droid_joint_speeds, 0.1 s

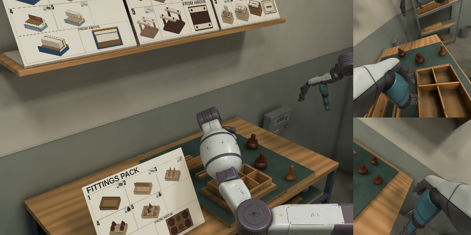R joints 133 55 -63 110 -105 98 -129, 726 -245 266, 0 0 -100, 100 0 0, 119, tips 21 -14 152, 30 130 154, 6 130 155. L joints 113 50 -53 83 106 -95 -33, 773 294 118, -19 2 -98, -32 94 8, 32, tips 21 -31 153, 30 -84 154, 5 -84 154. Torso joints 284. Base. Camera -192 1451 1026, 68 -60 -43, -65 -76 3

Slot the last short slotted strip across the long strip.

[0.00, 0.00, 0.00, 0.00, 0.00, 0.00, 0.00, 0.00, 0.000, 0.000, 0.000, 0.000, 0.000, 0.000, 0.000, 0.000, 0.000, -0.01, 0.08, 0.03, 0.03, -0.28, 0.33, 0.48, 0.73, 0.000, 0.000, 0.000, 0.000, 0.000, 0.000, 0.000, 0.000, 0.000, 0.000, 0.000, 0.000, 0.00]
